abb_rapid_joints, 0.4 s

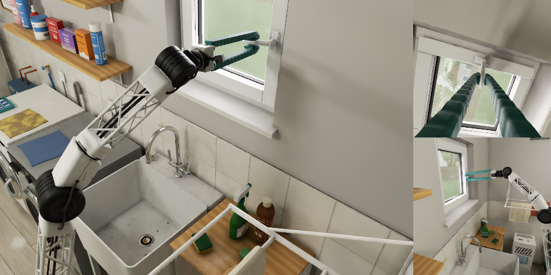R joints 19 12 44 32 47 56, 1022 -158 822, 99 7 -12, -11 -15 -98, 14. Torso joints 99. Camera -10 -897 1300, 59 55 -59, 68 -73 0
MoveAbsJ [18.8,11.7,43.8,32.5,46.6,55.6], vmax, fine, tool0;
g_MoveTo 14.2;
Set_torso [98.5];

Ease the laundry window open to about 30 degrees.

MoveAbsJ [19.2,12.2,42.7,34.7,46.3,62.3], vmax, fine, tool0;
g_MoveTo 0.2;
